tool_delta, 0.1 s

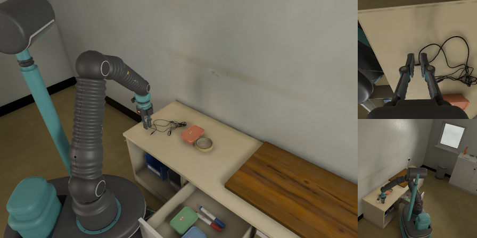R -203 844 1050, 0 100 0, 71 0 71, 12. Camera 1282, -3 61 79, 100 4 0

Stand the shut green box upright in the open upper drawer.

R500500478
